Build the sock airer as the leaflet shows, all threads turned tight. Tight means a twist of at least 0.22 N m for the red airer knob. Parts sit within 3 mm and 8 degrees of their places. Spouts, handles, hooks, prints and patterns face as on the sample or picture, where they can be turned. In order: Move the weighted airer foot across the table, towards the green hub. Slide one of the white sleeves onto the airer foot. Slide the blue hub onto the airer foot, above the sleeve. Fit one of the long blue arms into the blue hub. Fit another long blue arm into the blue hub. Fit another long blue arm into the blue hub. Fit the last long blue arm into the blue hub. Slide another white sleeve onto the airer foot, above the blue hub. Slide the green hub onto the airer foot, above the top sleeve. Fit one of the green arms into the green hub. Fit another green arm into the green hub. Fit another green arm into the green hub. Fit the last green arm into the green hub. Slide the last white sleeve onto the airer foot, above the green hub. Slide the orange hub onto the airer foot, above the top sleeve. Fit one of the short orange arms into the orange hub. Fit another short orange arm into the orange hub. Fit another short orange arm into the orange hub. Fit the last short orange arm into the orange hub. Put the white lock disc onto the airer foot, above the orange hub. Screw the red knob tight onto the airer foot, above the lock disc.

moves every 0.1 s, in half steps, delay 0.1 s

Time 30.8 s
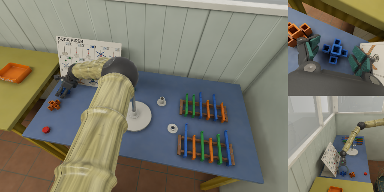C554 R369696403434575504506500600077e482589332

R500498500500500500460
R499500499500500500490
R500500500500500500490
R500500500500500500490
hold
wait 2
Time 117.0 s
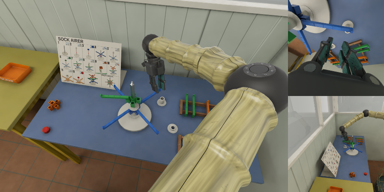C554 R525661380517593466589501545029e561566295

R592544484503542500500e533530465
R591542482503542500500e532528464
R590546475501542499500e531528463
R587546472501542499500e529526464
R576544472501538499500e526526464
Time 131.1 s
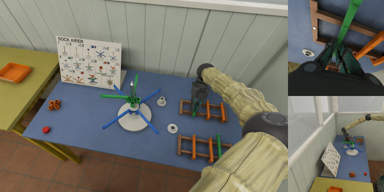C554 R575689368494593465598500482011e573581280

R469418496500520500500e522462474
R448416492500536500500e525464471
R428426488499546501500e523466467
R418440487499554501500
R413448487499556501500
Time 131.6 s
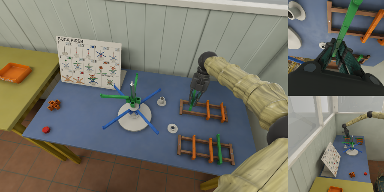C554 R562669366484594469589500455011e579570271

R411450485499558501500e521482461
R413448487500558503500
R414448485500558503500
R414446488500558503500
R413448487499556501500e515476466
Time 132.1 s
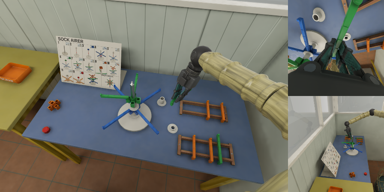C554 R539655362470594481553500415011e585563261

R413448487499556501500e515482466
R414450488501556501500e511476473
R415460489501552501500e508476479
R414472491500546500500e502484493
R422490497499534501500
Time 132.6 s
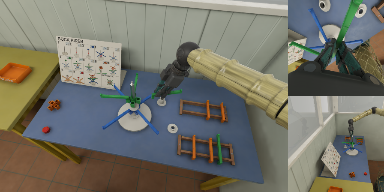C554 R516642359465594499505501400011e587557255

R436508500500520503500
R455516502501510501500
R473516501500504500500
R486508500
hold
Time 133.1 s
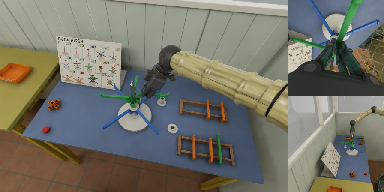C554 R503645359464593504491500400011e585556259

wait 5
R497498500
hold
hold
hold
R500508500
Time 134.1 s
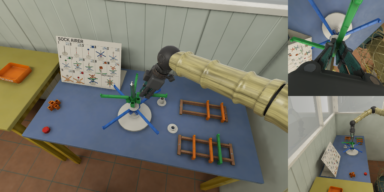C554 R502644359464593504491500400011e585556260

R500516500
R499520501e500514503
R499520501
R500518500501500501500
R500516500
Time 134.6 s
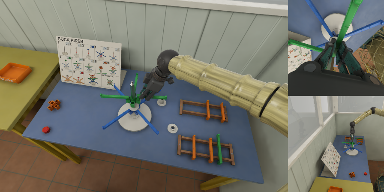C554 R502649359464593504491500400011e585559260

R499520499
R500524500500500500500
R500526500500500503500
R500526500500500503500
R500524500500500503500
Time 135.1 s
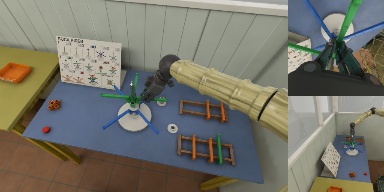C554 R503654359461592504491501400011e585562260

R497522500500500503500e501516499
R497518500e498514504
R497518500
hold
hold
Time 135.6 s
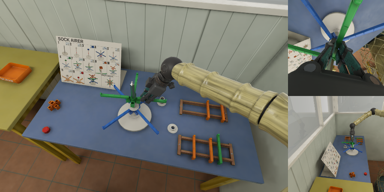C554 R503655359458591505491501400011e586563259

R497508500499500496510
R497502500499500496518
R497498500
hold
hold
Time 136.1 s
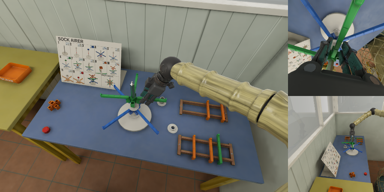C554 R503655359460591504491500400029e585563260

R500498500
R506490500
R511478500
R521458496e510492476
R531444492500498500500
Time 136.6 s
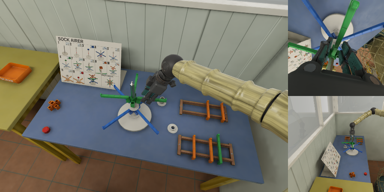C554 R506650359460592504491501400029e587561257

R549442481500488500500
R564448469500478500500
R577466457499470499500e521500444
R585478447499462499500e520510445
R588494441499458499500
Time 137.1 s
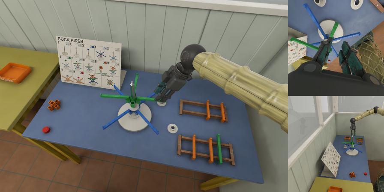C554 R524638349461592496513501401029e592559243

R588506441499456499500
R586520443499456499500
R585532444499456499500e511516459
R583544445499458499500e509524466
R581552445500458497500
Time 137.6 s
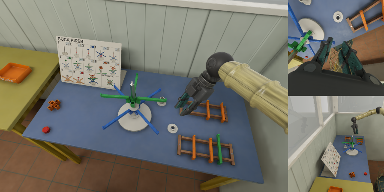C554 R548644333466592481551501414029e595563231

R576558450500458497500
R573562452500460497500
R573560452500460497500
R575562451500460497500e505520476
R575560451500460497500
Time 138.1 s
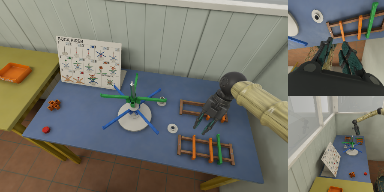C554 R569661320477593471580501440029e597567224

R575560451501460499500
R573560452501460499500
R570558452500462497500
R565550458500466497500e502514482
R553542466501470499500e502512482
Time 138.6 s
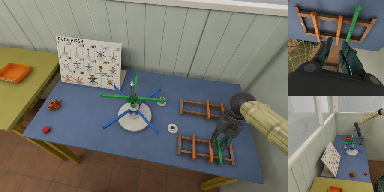C554 R589676307489593465596501472029e597570219

R537530475501478499500e500512486
R522516485501488499500e502502493
R507508493e500500497
hold
hold
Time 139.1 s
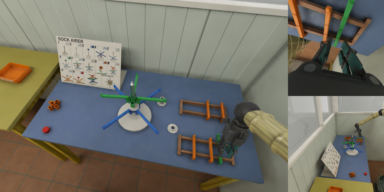C554 R595681303493593465598501482029e598572217

hold
hold
hold
R500514500
R500528500
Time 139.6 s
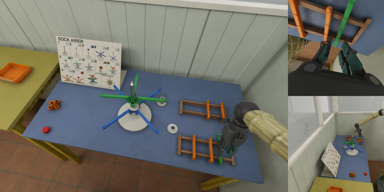C554 R595682303493593465598500482029e597572217

R500540500
R500544500
R497536500
R497522500
R499510499
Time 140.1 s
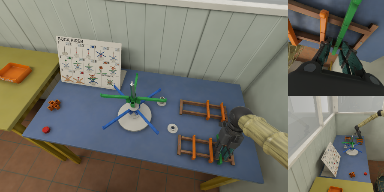C554 R595692304493593465598501482029e597574222

hold
hold
R500498500500500500470
hold
hold
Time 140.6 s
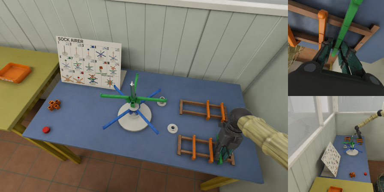C554 R595693303493593465598501482011e597574222

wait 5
R497498500
hold
hold
hold
R499486499
R497470500
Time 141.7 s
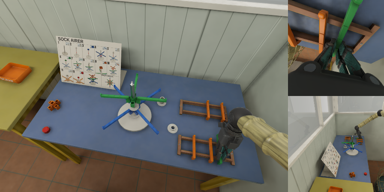C554 R595693303493593465598501482011e597574222

R496448501500496500500e503488477
R487430504500490500500e503484475
R467424509499474499500e502482484
R446430516499456499500e500482500
R433452520497446500500e498488516
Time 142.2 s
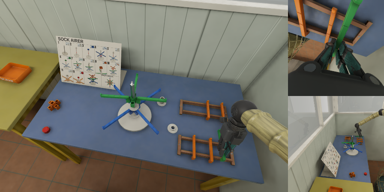C554 R591676305499594465600500497011e598570217

R430466520499442501500
R430474520499442501500
R432476518500442500500
R432476521500442500500
R430476522500442500500e495494530
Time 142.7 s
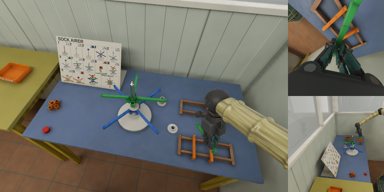C554 R572668310518593469587500550011e597566224

R430476522500442500500
R430476520499444501500
R432474521499444501500
R432476521500442500500e495488527
R432476521501442501500e494490525
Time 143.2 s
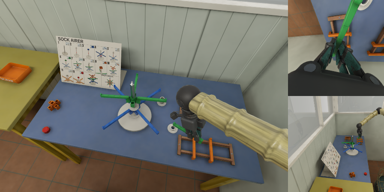C554 R553661316532593483547500588011e595563233

R430476520501444501500e494490525
R430476520500444500500e492486530
R430476522500442500500e491486531
R430476522499442501500e489486532
R430476520499444501500e492486527
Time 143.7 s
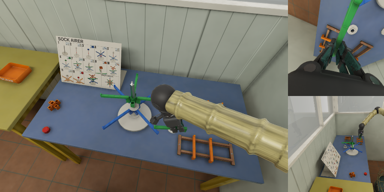C554 R534655322536593503493500600011e592559241

R430474520501442501500e488482528
R429476521501442501500e488482528
R430476522500444500500e491482528
R432476521500442500500e490488524
R430476520499442501500e490482524
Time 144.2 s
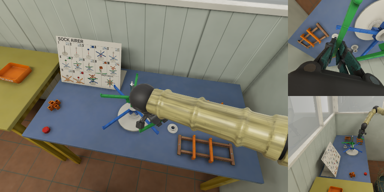C554 R514648328530593521442500581011e589555250

R430476520500442503500e487482524
R429474521501442501500e485482525
R429476521501444501500e485484525
R431480527499444501500e484484529
R437486530499448501500e485486531
